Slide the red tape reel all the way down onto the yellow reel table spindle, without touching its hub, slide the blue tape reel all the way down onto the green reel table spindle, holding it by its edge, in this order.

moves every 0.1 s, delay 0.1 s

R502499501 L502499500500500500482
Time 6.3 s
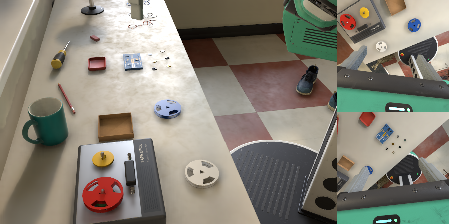C538 R480558508500600500544500590110e548515569 L491559402501600500544500590110e540517325

L499505494500496500500
L495515485500491500500
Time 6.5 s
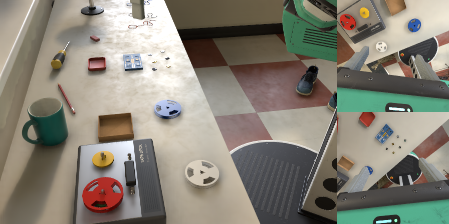C538 R480558508500600500544500590110e548515569 L491559402501600500543500590093e540517325

L491525476500486500500e509519489
L489530470500482501500e517512490
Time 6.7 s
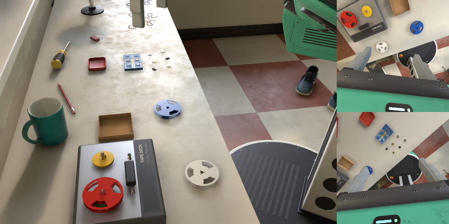C538 R480558508500600500544500590110e548515569 L489564398501600500536499593092e541521323

L488532467499480501500e522500493
L488533467499480501500
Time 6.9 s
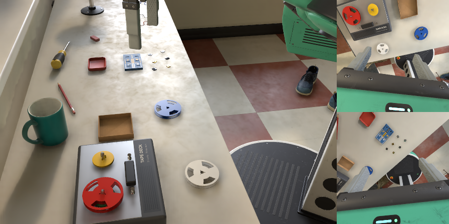C538 R480558508500600500544500590110e548515569 L487569393501600501526499597092e545523321

L488534468499481500500
L488534468500481500500
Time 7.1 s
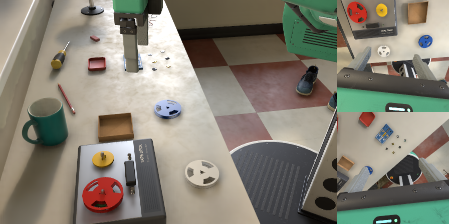C538 R480558508500600500544500590110e548515569 L483578384501600500508500600092e550522320

L488534468500480501500
L488534468499480501500
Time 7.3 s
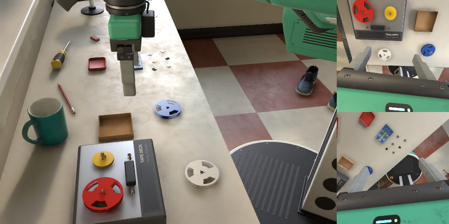C538 R480558508500600500544500590110e549515569 L481584379501600500497500600092e552521320

L489534469499481501500
L489535470500481501500
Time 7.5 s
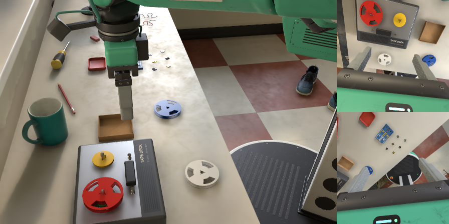C538 R480558508500600500544500590110e548515569 L478593371501600500479500598092e554519320

L489535472500481501500
L489535474500481500500
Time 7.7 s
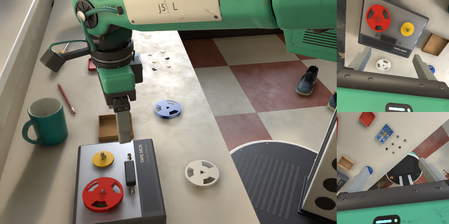C538 R480558508500600500544500590110e548515569 L476599366500600500469500595092e553519320

L491532478499484500500
L494526483499487501500
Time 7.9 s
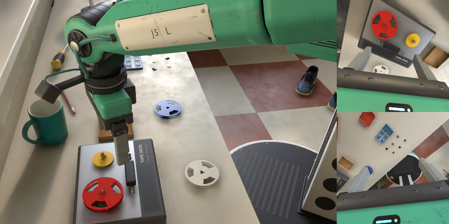C538 R480558508500600500544500590110e548515569 L473607360501600500456500590092e551520320

L497516490500492501500
L500506496
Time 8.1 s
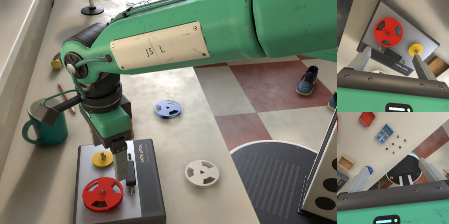C538 R480558508500600500544500590110e548515569 L471613356500600500447500585092e550522320

L501500500
hold
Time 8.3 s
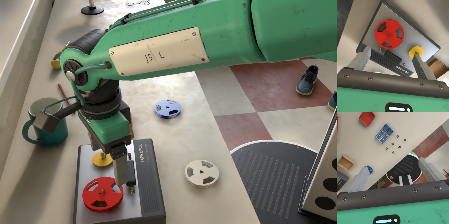C538 R480558508500600500544500590110e548515569 L471615355500600500444500583092e549522320

R501499500
hold
hold
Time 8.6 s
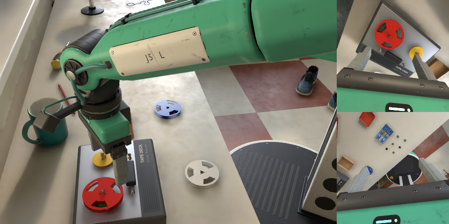C538 R480558508500600500545500590110e548515569 L471615355500600500445500583092e549522320

L502497501
hold
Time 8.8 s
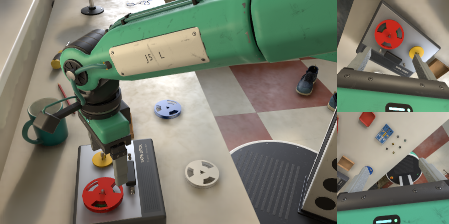C538 R480558508500600500544500590110e548515569 L471615355500600500445500583092e549522320

hold
L501499501500499500500
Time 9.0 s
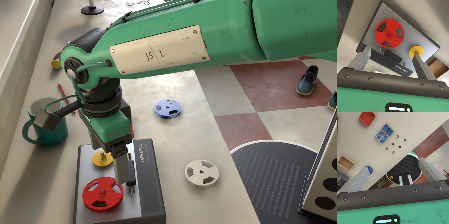C538 R480558508500600500544500590110e548515569 L471615355500600500445500583092e549522320

hold
L500501499
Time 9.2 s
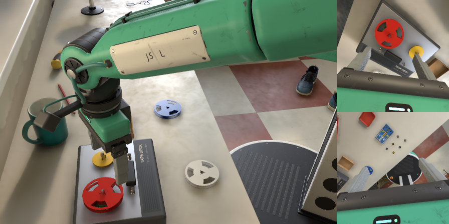C538 R480558508500600500544500590110e548515569 L471615355500600500444500583092e549522320

L496510491
L493521484
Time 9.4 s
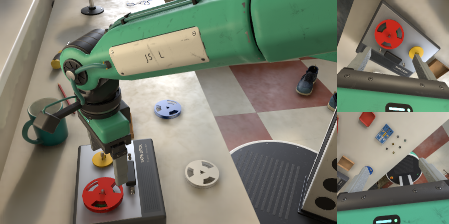C538 R480558508500600500544500590110e548515569 L471615355500600500444500583092e549522320

L492529484
L494530489
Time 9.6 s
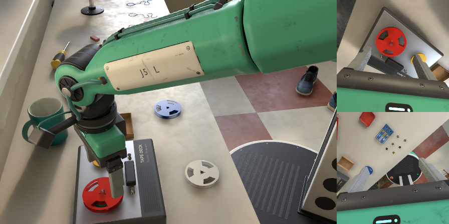C538 R480558508500600500544500590110e548515569 L469621351500600500444500583092e547524320

L498524495
L501516499
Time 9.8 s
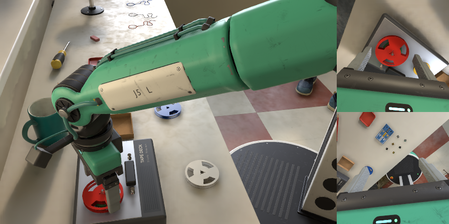C538 R480558508500600500544500590110e548515569 L467628349500600500444500583092e545527320

L502507500
hold
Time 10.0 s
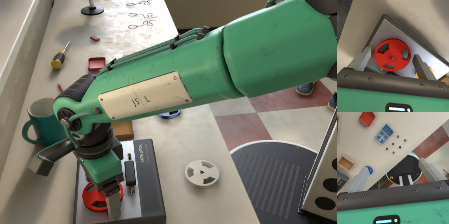C538 R480558508500600500544500590110e548515569 L468631349500600500444500583092e543528320

hold
L501499501499500500474
hold
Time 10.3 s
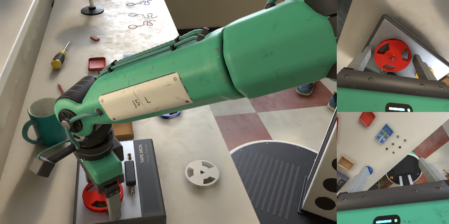C538 R480558508500600500544500590110e548515569 L468631349500600500444500583092e543529320

hold
hold
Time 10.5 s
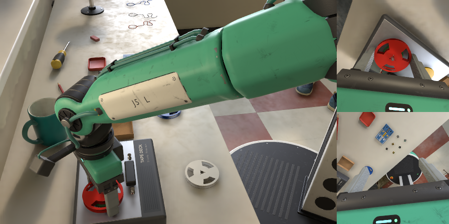C538 R480558508500600500544500590110e548515569 L468631349500600499444501583075e543529320

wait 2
L501495500
L501490500
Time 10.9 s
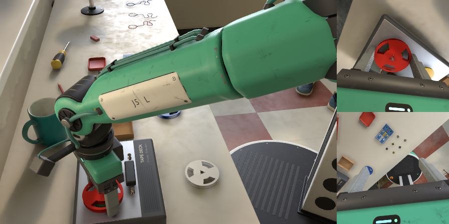C538 R480558508500600500544500590110e548515569 L468631349500600499444501583075e543529320

L501484500
L501481501500501501500
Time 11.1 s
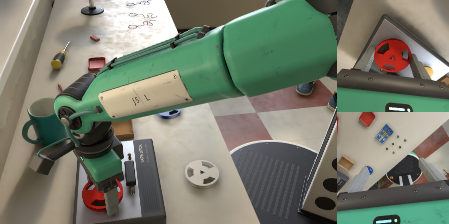C538 R480558508500600500544500590110e548515569 L468630349500600499444501583075e543528320

L500481505500506501500
L500484510500511500500
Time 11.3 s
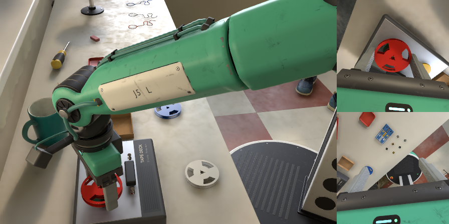C538 R480558508500600500544500590110e548515569 L467626349500600499444500583075e545526320

L499488513500515500500
L499493513500517500500
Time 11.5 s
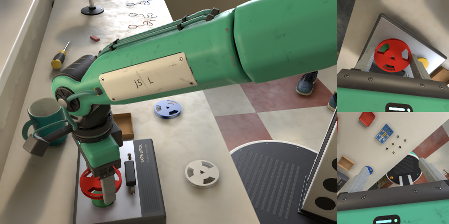C538 R480558508500600500544500590110e548515569 L467623351500600499451500587075e545526320

L499495513500518500500
L500496514500519500500
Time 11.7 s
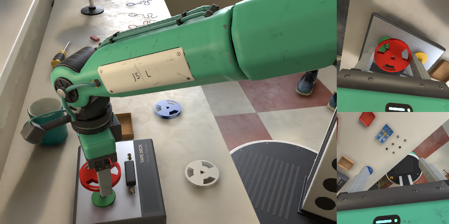C538 R480558508500600500544500590110e548515569 L467621353500600500462500593075e545527320

L499496514500519500500
L499496514500519500500
